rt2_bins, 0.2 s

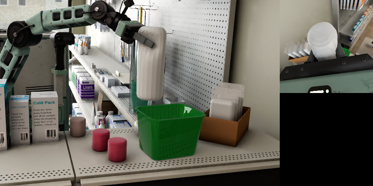R 783 323 366, 78 48 -40, 52 -85 0, 39. Camera 1791 -313 477, -84 49 -23, 50 87 4

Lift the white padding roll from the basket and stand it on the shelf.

0 92 114 124 128 128 128 168
